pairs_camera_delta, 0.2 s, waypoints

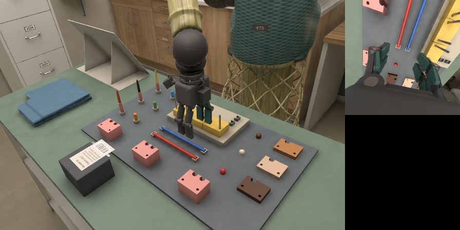R 65 26 773, 11 80 59, 70 -48 53, 70. Base. Camera 618, -10 -81 -58

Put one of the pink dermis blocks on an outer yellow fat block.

position x=-5 y=+40 z=-30 rotation rx=-0.6 ry=-0.9 rz=-0.3 | base forward=+0 left=+0 turn_left=+0.1
